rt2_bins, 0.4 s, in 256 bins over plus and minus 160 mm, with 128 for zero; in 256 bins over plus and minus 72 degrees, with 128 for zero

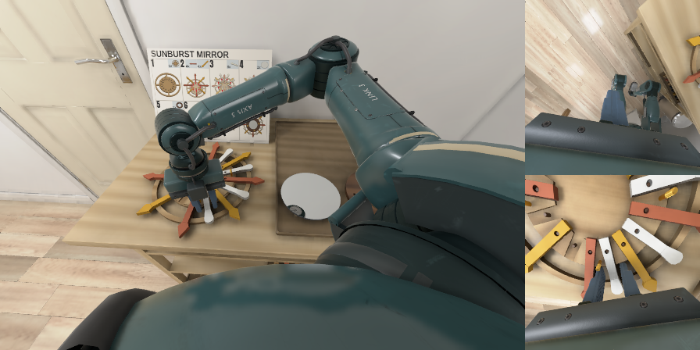R 380 -90 823, 0 0 -100, -31 -95 0, 28. L 328 247 975, -2 -1 -100, -3 -100 1, 0. Base. Head -37 46. Camera 94 -49 1189, 56 -42 -72, -61 -80 0

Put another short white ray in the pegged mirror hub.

0 125 120 158 128 128 128 191 128 128 128 128 128 128 254 128 128 128 128 128
